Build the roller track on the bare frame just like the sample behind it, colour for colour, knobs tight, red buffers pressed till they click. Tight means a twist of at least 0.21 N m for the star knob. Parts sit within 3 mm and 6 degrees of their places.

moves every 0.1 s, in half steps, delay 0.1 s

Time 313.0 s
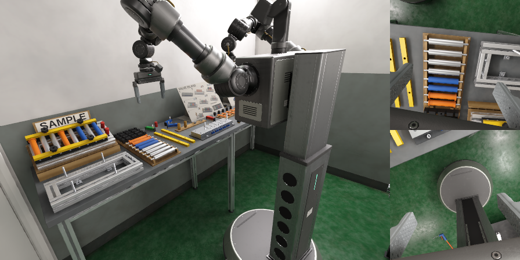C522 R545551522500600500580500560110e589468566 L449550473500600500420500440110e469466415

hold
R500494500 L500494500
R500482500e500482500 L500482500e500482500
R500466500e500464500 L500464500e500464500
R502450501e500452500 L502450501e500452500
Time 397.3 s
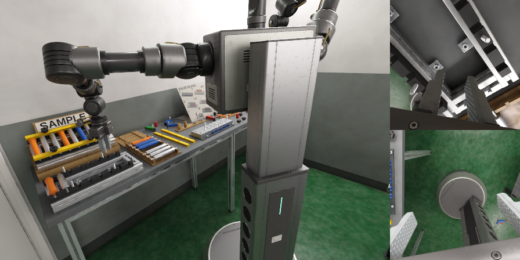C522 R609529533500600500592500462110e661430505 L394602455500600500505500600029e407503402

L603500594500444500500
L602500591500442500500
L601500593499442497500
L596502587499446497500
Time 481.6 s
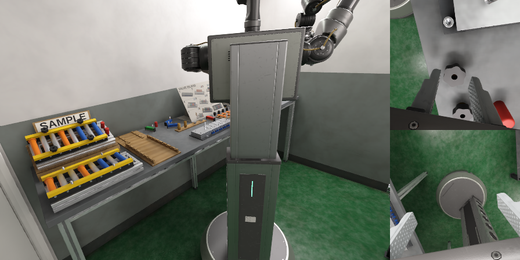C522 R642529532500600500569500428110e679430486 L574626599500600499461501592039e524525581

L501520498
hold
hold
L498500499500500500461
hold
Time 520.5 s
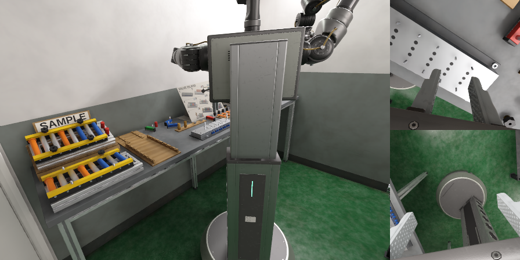C522 R642529532500600500569500428110e679430486 L534602587500600500541500591039e479508584

L623500557501468498500e627488509
L620498558501468498500e630488497
L619498557501468498500
L609502553500470500500
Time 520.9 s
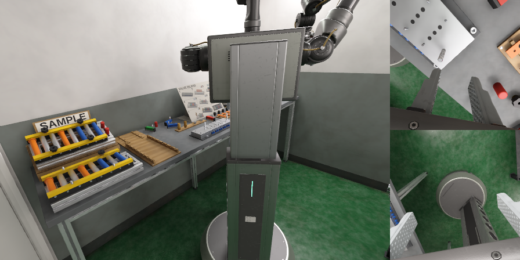C522 R642529532500600500569500427110e679431486 L558602598500600499520501598039e505507585

L598506547502472501500
L581514541503476499500
L567522533503482499500
L546532524501486498500
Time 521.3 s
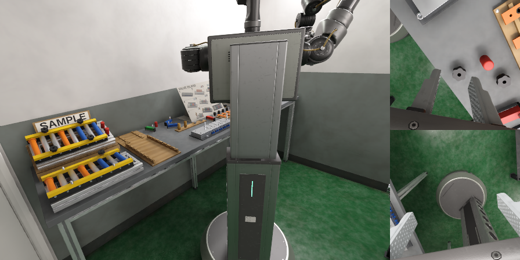C522 R642529532500600500569500428110e679431486 L579603608500600499500501600039e529511581

L532542517500490500500
L515554513
L508562506
L501558503503500499500
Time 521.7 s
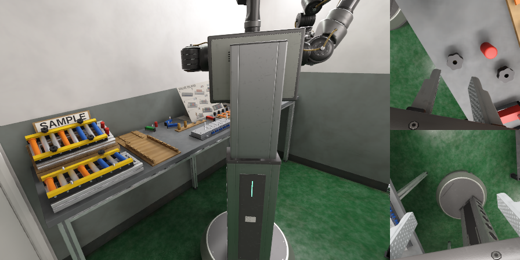C522 R642529532500600500569500428110e679431486 L586611612500600499492501600039e544520574

L500540500
L497522501
hold
hold
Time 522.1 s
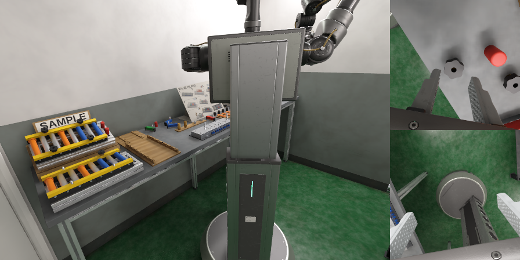C522 R642529532500600500569500428110e679431486 L586619612500600500492500600039e546526571

hold
hold
L499512497
L499526497500502500500
L501538496
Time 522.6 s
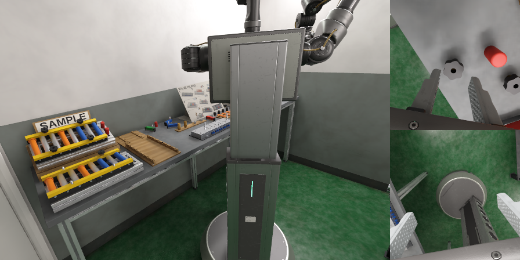C522 R642529532500600500569500428110e679431486 L586620612500600500492500600039e546527571

L500538500
L501534498
L500526500e515522481
L500514500e508510491
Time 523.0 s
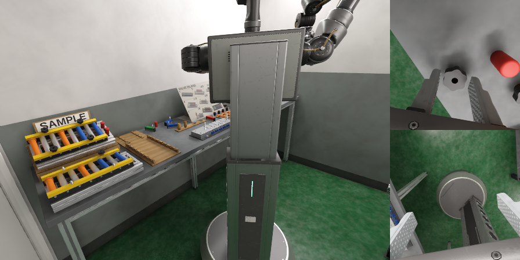C522 R642529532500600500569500428110e679431486 L586628611500600500493500600039e550534566

Le502504497
hold
L500500500500500500461
hold
